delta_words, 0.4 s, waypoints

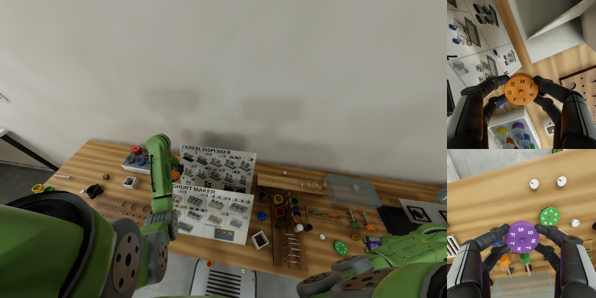R 651 766 75, 1 100 0, -94 1 35, 39, tips 20 -26 146, 18 29 146, -18 28 146, -18 -26 146. L -266 708 404, 0 100 0, -56 0 -83, 38, tips 18 26 146, 18 -27 146, -18 -29 146, -18 28 146. Base. Camera 879, 0 77 64, 100 0 0

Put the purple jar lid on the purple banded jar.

R left 73 up 95 away 89 ccw 1 tipleft 1 close 15t499529487i500457480m500457479r500542479 L right 0 tipaway 0 close 15t499470487i505542479m505542481r505458479 B500500500
